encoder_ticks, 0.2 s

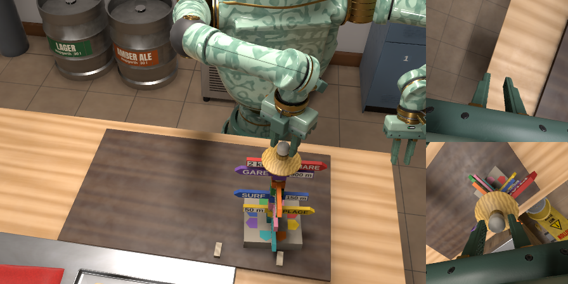R joints 123 10 -98 58 -112 122 49, 586 -79 1112, 0 0 -100, 69 72 0, 38. L joints 108 65 -107 122 93 -80 76, 492 280 916, 34 -5 -94, -14 -99 0, 24. Torso joints 272. Base. Camera 1270 -294 1890, -67 6 -74, 9 100 -1
3447,2167,933,2708,778,3440,2605,38,3277,2785,832,3440,3112,1143,2916,24,272,0,0,2048

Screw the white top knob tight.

3460,2168,908,2713,813,3419,2284,38,3277,2785,832,3440,3112,1143,2917,24,272,0,0,2048
